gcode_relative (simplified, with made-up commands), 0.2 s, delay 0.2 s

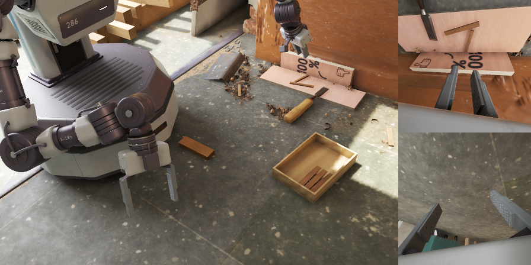R 505 -215 182, 34 -34 -88, 31 92 -24, 104. L 454 654 127, 14 41 -90, -95 31 0, 26. Camera 980 -510 862, -52 54 -66, 77 63 -10

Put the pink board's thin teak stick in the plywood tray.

T1 G91 G1 X-0.3 Y-0.2 Z-17.2
T2 G91 G1 X0.5 Y0.5 Z-17.4
